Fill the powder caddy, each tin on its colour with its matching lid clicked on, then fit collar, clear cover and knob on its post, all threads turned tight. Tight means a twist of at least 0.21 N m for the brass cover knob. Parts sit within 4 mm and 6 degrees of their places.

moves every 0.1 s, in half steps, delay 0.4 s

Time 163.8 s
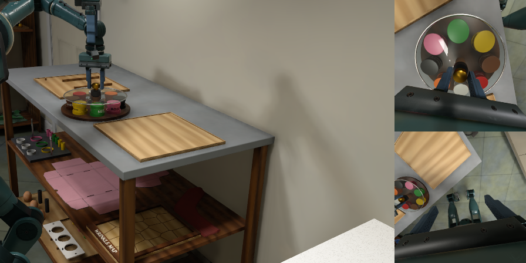C521 R429557566500600499515499401110e402515497 L412618658500600500400500493037e348542693

L500500500500390500500
L500500500500390500500
L500500500500390500500
L500500500500390500500
L500500500500390500500e502490494
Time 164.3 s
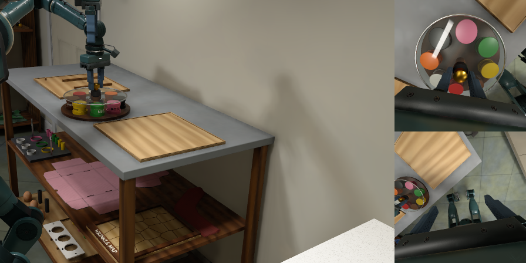C521 R429557566500600499515499401110e402514497 L412618658500600500451500413037e349539692

L500500500500390500500
L500500500500390500500
L500500500500390500500
L500500500500390500500
L500500500500390500500
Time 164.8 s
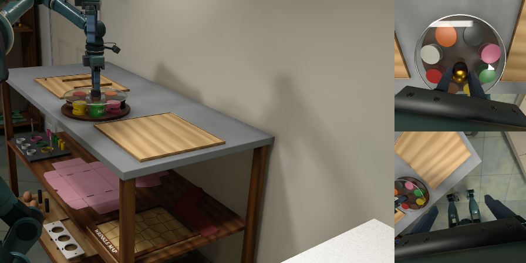C521 R429557566500600499515499401110e402515497 L412618658500600500555500416037e350534690

L500500500500396500500
L500500500501428498500
L500500500500464500481
hold
L500500500500506500500
